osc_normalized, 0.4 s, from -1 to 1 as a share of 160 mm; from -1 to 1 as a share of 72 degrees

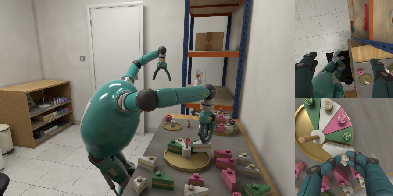R 413 -483 115, 0 0 -100, 81 58 0, 11, tips 0 -15 145, 12 13 146, -12 13 146. L 394 316 294, 0 1 -100, 80 -60 0, 126, tips 0 75 145, 12 -74 147, -12 -74 147. Base. Camera -10 -1277 541, 17 95 -25, 98 -17 -1

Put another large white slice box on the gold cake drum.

[-0.004, 0.003, -0.056, 0.000, 0.000, 0.000, 1.00, 0.000, 0.000, 0.000, 0.000, 0.000, 0.000, 0.000, 0.000, 0.000, 0.000, 0.000, 0.000, 0.000, 0.000, 0.000, -1.00, 0.000, 0.000, 0.000, 0.000, 0.000, 0.000, 0.000, 0.000, 0.000, 0.000, 0.000, 0.000]
